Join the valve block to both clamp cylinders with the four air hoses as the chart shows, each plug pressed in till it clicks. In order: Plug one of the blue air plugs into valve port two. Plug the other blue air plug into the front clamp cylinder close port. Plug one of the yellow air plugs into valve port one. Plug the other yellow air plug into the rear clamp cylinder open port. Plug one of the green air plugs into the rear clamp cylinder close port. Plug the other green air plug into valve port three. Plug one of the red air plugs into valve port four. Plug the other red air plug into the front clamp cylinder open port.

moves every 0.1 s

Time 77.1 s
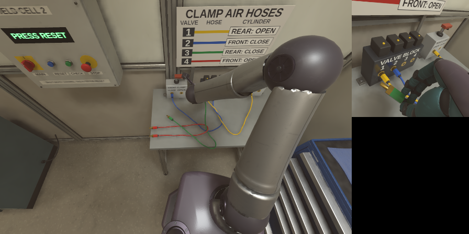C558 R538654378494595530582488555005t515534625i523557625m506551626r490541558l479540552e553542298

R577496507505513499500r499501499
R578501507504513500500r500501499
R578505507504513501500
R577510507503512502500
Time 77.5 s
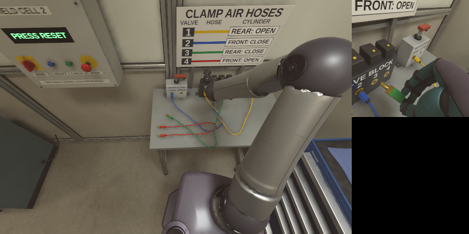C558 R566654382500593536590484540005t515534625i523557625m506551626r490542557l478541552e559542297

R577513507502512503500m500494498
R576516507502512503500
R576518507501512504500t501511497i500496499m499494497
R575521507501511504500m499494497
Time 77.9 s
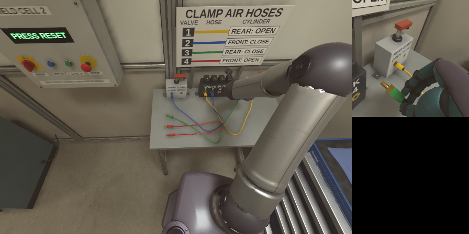C558 R590659385502593537595487527005t515533625i523557625m507550626r490542557l478541552e568547300

R575522507501511505500t501513496i499495498m499493496l500501500
R574524507501511505500t502515496i499494498m499492496
R573525507501511506500t502517495i499493498r500501499l500501499e539530512
R570526506500510506500t502518494m498491495
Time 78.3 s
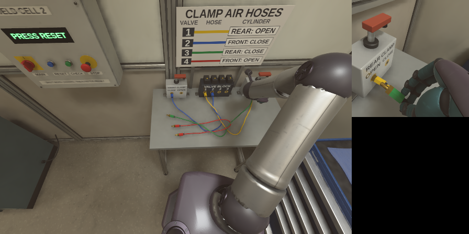C558 R614667388501593538599493515005t515533625i524556625m506550626r490543556l478542551e578555305

R565525506500509506500t502520493i498492497m499490494
R553521504500507505500i498492497m499489494
R539515503500506503500
R523508502
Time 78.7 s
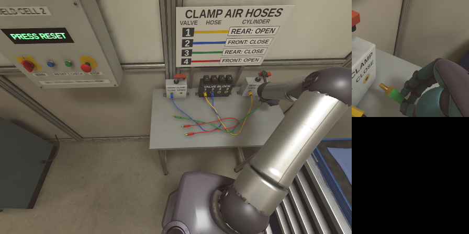C558 R632675390498593537600499507004t514534625i524556625m505549626r490543556l478542551e589564307

Rt502515495i499495498m501492496
R503501500t502511497i499497499m502494497
R500499499501500500500
R500499499m499494497l500499501
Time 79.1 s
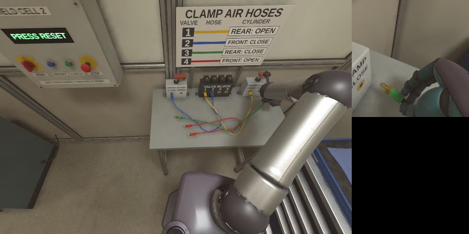C558 R635676391498593537600500505005t515533625i523556625m507549626r490543556l478542551e590566308

Rt501511497r500500501
Rr500499501l501499501
R500499500499498500500
R500500501498496500500l501500501
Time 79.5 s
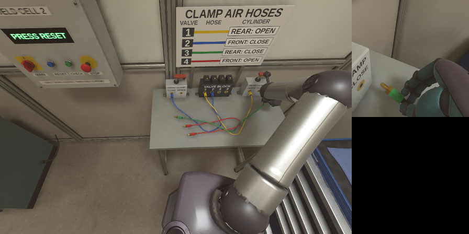C558 R635676391498593538600500505005t514533625i523556625m507549626r490542557l478541552e590566308

R500500503496492500500r500500501
R501501504495489499500
R501501506494487499500
R501502508493486499500
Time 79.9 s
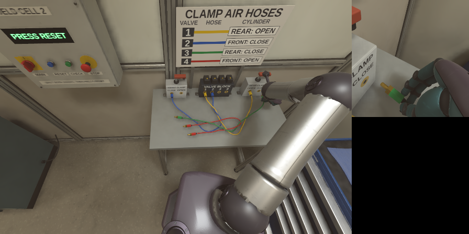C558 R635676392495595532599500516005t514533625i523556625m507549626r490542558l479541552e593567307

R501502510494487499500
R501502511496490499500
R500501510498494499500
hold
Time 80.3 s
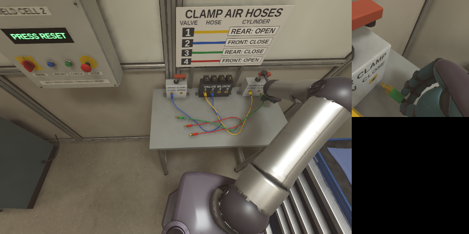C558 R635677396493596526596500527005t514533625i523556625m507549626r490542558l479541552e596570307

hold
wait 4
R499499500
hold
hold
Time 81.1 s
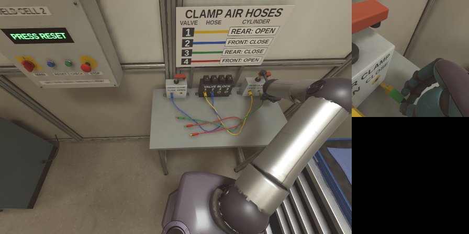C558 R635677397493596526596500528005t514533625i523556625m507549626r490542558l479541552e596571307

R499498502
R499498504
R499498506
R499499506
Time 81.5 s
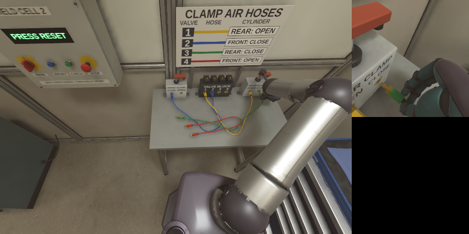C558 R635677398493596526596500528005t514533625i523556625m507549626r490542558l479541552e596572308

R499499506
R500500506
R500499507
R500499508
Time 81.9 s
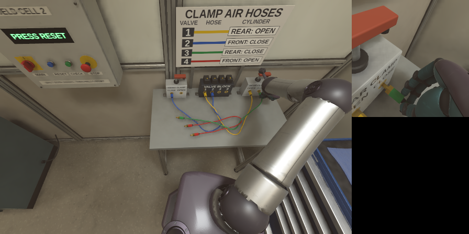C558 R635677400493596526596500528005t514533625i523556625m507549626r490542558l479541552e596573309

R498498510
R497497513
R496497516r500500501l500500501
R496497517r500499501l500499501
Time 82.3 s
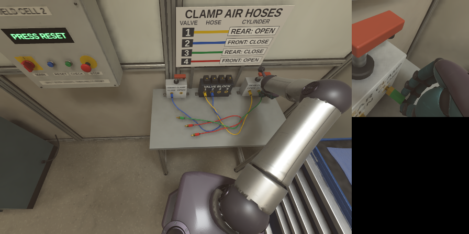C558 R635677403493597525596500528005t514533625i523556625m506549626r490542558l479541552e596575310

R496497519r500499502
R495497519t502513496i500496498m499494497
R495497516t503515496
R495498511502499501500t505514497i500498500m500496498
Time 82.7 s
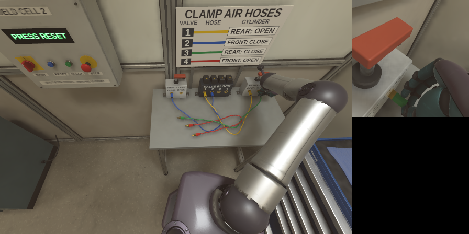C558 R635677406493597524596500528005t510530625i523553624m506547625r490541560l478540554e596578312

R495498507t506514497l501500501
R496498502
R496499498
R496499495
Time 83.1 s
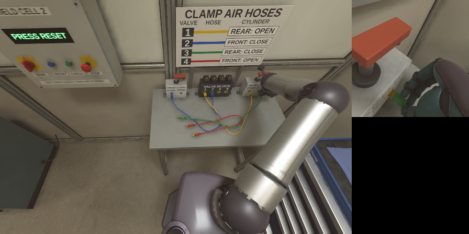C558 R635677406492597525596500528005t511531625i523554625m506548626r490541560l479540554e596577311

hold
R497500497m499494498r500500501l500500501
hold
hold
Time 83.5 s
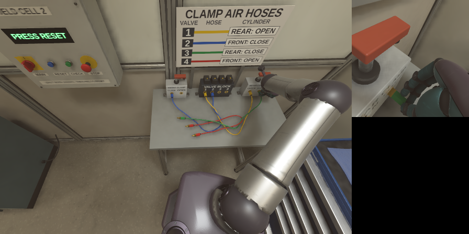C558 R635676404492596526596500529004t513534625i524555626m507549627r490541561l479540555e596576310

hold
R498500500t502509498i499498499m500496497
Rt502503498i500503499m500504498r500500502l500500502
R499499501t502496500i500509500m500513499r500498503
R499497500t502493500i500510500m500515500r500498504
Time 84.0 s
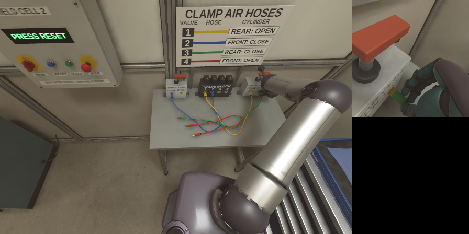C558 R634677404492596526596500529007t514534624i524559625m507554625r490541563l478540557e596576310

R500487498t502492500i500509500m500513500r500499503l500500502
R499476493i500504500
R491465487500497498500t500498500i500501500
R478460481501494496500l500499501
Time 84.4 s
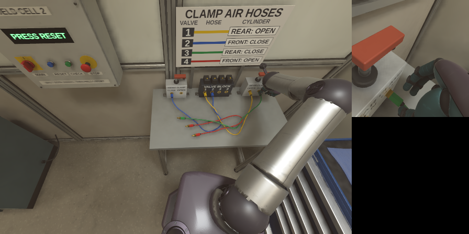C558 R634671403492596526596500529025t515526624i524567625m507567625r490540566l478540558e596571307

R458468476502489492500t500501500
R441481473504484489500
R429493472504481488500
R424498471504479488500
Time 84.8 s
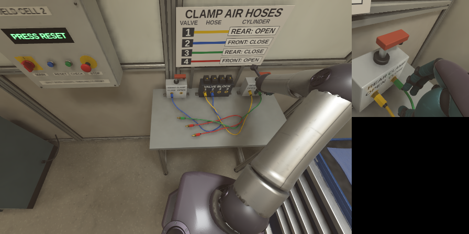C558 R618663395499596529589488543025t515527624i524567625m507567625r490540566l478539559e585557303

R423500471504479488500
R424502471505479489500l501500500
R423503472505478490500e494491492
R424505472504478491500e496495495
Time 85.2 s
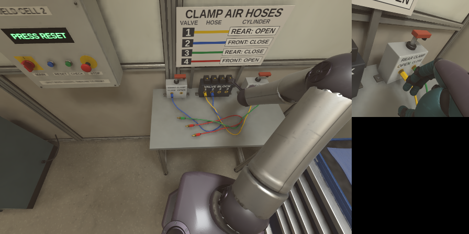C558 R594663386504594534575475561024t515527624i524567625m507567625r490540566l479539559e578550299

R424506472504478492500
R425507472503478494500
R425509472503478495500
R425511473502478496500
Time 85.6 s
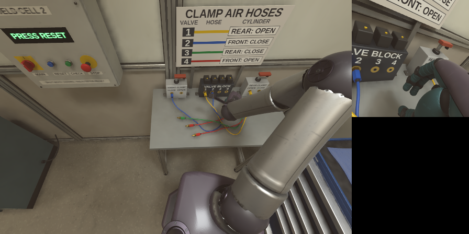C558 R570665377503592538555466576024t515527624i524567625m507567625r490540566l479539559e576549300

R426512473502478497500
R426512473501479497500
R427513472501479498500e487515523
R428514472501479498500e486517525
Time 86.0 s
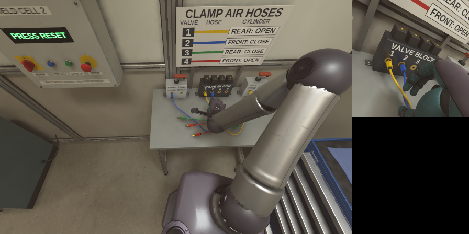C558 R545669369498592540534463586024t515527624i524567625m507567625r490540566l479539559e571552306

R432514474500480499500e485518525
R438513476500481499500
R450510481500485499500
R464507485500489500500
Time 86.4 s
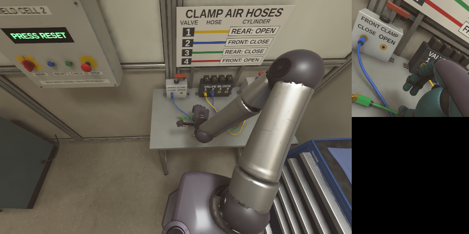C558 R524674361491592539515463592024t515527624i524567625m507567625r490540566l479539559e566558314

R479504491500493500500
hold
hold
hold
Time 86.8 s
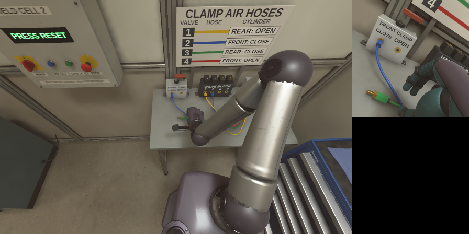C558 R519675358489592538509463592024t515527624i524567625m507567625r490540566l479539559e564560316

hold
hold
hold
hold
R502499499
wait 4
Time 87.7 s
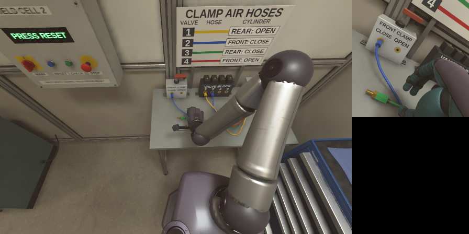C558 R519675359489592538509463592024t515527624i524567625m507567625r490540566l479539559e564559315

R496500502497501499500
R490501506492501497500
R483501511487501495500
R477501514482502494500
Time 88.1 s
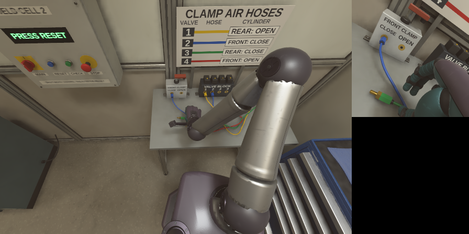C558 R516676361493595529509471595024t515527624i524566625m507567625r490540566l479539559e561557314

R473501516479502494500
R470501517478502494500
R471506516480502495500
R476512513484501496500
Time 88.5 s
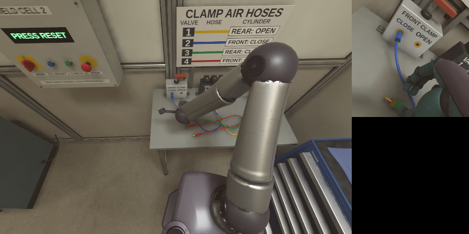C558 R508678365500600507510493599024t515527624i524566625m507567625r490540566l479539559e550553312

R489518507490501497500
R503519502
R516514497
R524507496499500500500
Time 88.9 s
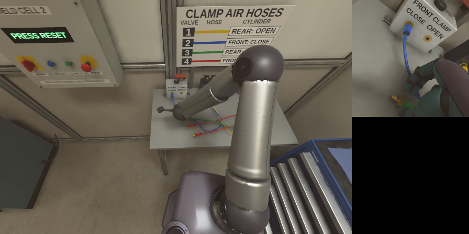C558 R508683366503600500510499599024t515527624i524566625m507567625r490540566l479539559e547556315

R526505495e518501500
R525506496
R517510497
R509512498
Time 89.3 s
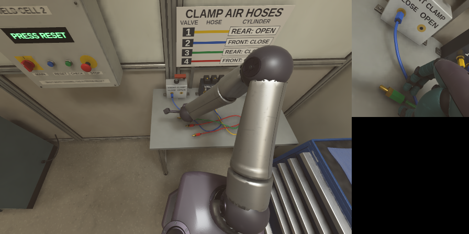C558 R515686365502600499510500599024t515527624i524566625m507567625r490540566l479539559e551557315

R504510498
hold
hold
Rm499499500
hold
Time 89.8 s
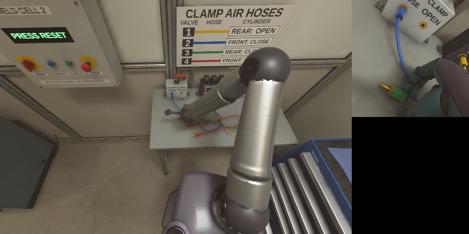C558 R516687366503600500510500599024t515527624i524566625m507567625r490540566l479539559e552559317

hold
hold
R502501499t500504500i500495500m500495500
R503501499
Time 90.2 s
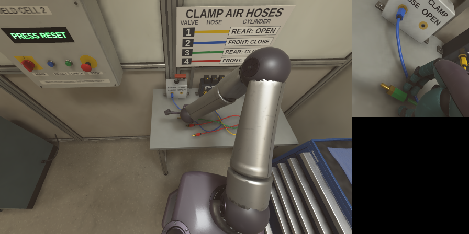C558 R516687366503600500510500599023t516528624i524566625m506566625r490540566l479539559e552559317

Rt499504500i500495500
R503501497t499504500i500495500m500495500
Rt500504500i500495500m500495500
Rt500504500i500495500m500499500
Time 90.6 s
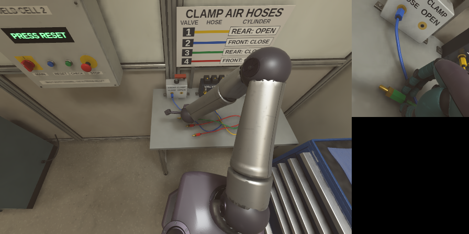C558 R516687366503600500510500599014t515533624i524559626m507564626r490540566l479539559e552559317

Rt500504500i500498500m499500499
Rt501505499i499496499m499494498
Rt501507498i499495498m499493498r500501498l500500498
Rr500500497
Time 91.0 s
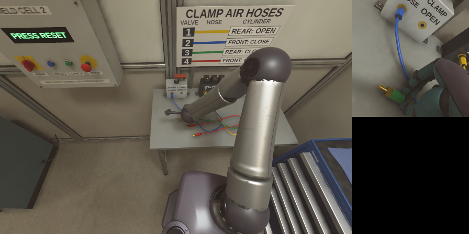C558 R516687366503600500510500599009t515536624i524558626m506560625r490540565l479539559e553559317

R501501498t501506498m500496499l500500498
R500500498r500500498l500501498
R497495498
R491490499r499501498
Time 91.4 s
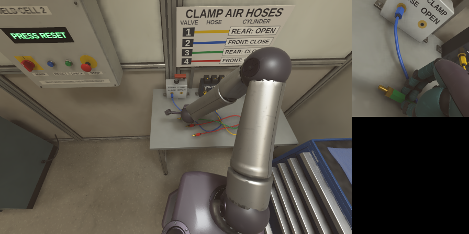C558 R516687365503600500511500599006t515536624i524558626m506557624r490540563l479540556e552558317

R477487500501500502500
R463486502501501504500l500500499
R457487503502508505500r500501498l500500498
R457488504502516506500t501502499i500498500m500499500r500501497
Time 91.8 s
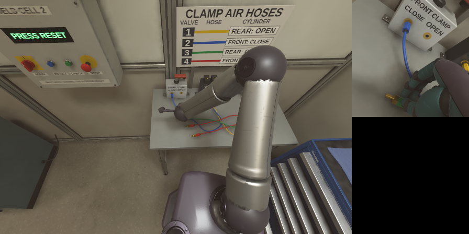C558 R506683366499600501513500599000t515541622i523553624m506556624r490541561l478540555e547557316

R467489503502523506500t500503499l500501498
R476489502502526506500t499498502i501499501m500498501r500499506l501499505
R484489502502528506500i500498501m500498502
R489489502503529505500t500499502m500497501r500499506
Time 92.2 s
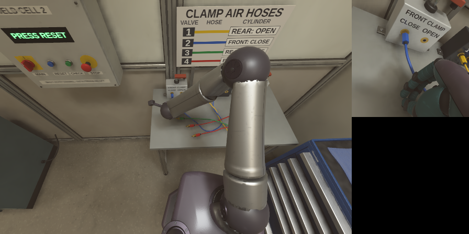C558 R497680367493600504539499592000t515540624i524552625m506555625r490540564l479539558e541558316

R491489503503529504500t500503500i500498500m500496500
R492490503503528504500i500498499m500498499
R494493502502520503500t501510497i499494498m499496498r500500498l500500499
Rt502515494i498492497m499493496r500500497l500500497
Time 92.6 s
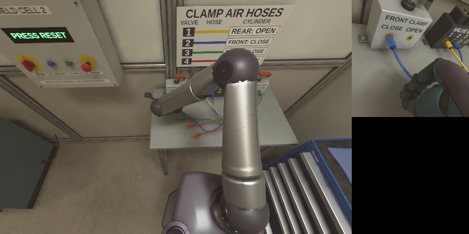C558 R494677369490599509563499578000t515541624i524551625m507552625r490540566l479539559e536560317

Rt501510496i498494498m499495498l501500497
Rt501502499i499498499m500499500r500500497
R501499499r500500497l501501498
R501495499t501501500i500499500m501500500l500500498
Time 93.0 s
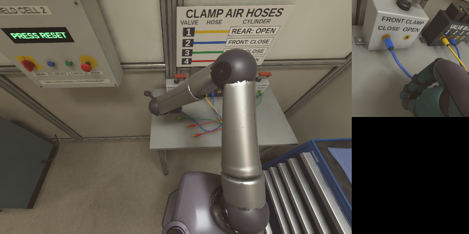C558 R493677369490599510568499574000t515542624i523550625m506551625r490540562l479540556e535560317

R501484499t501496500i500505500m500505500r500500501l500500501
R503472497502498500500t500489501i501512501m500512501l500500503
R510463494507492498500t500486501i500511500m500514501l500500503
R518464489513485496500i500512500r500500502l500500503
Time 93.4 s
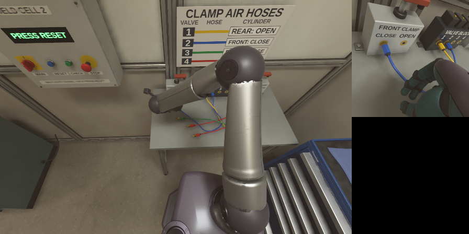C558 R494670369490599512566497575012t515533625i524559626m506561625r490540563l479540557e537555313

R527475485518478494500t500494500m500505500r500500502
R533489482520473493500r500500502
R537504480519469493500r500500502
R538516478516467492500
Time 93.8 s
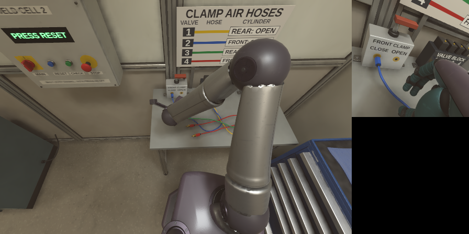C558 R504664365492595530542476587024t515527625i524566625m506566625r490540565l479540559e541547305

R537524478512467491500e527514517
R532527480508470492500
R525524484505476493500
R518518488503483495500
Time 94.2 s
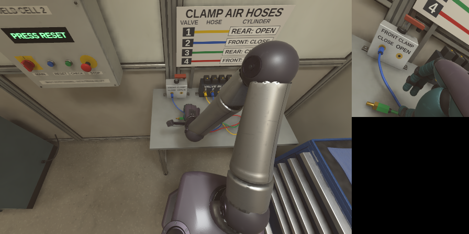C558 R515672360489592537509463593024t515527625i524566625m506566625r490540566l479540559e549552311

R510510492502490497500
hold
hold
hold
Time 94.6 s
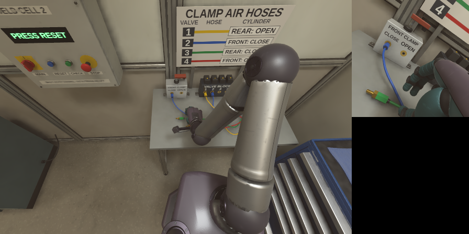C558 R517675358489592538500462592024t515527625i524566625m506566625r490540566l479540559e552554313

hold
R499501501496500499500
R496503504493501498500
R492504508488502496500
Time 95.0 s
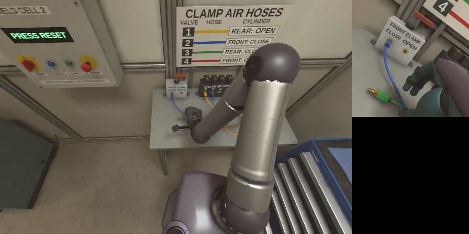C558 R517676359490594534500466594024t515527625i524566625m506566625r490540566l479540559e551554312

R489506511484502494500
R487507513481502493500
R486508513480503493500
R486510513480503494500
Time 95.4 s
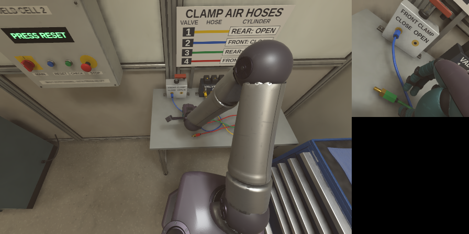C558 R513679363499599514501486599024t515527625i524566625m506566625r490540566l479540559e544550308

R486512511482502495500
R489516508488501497500
R494519504
R501519501497500499500
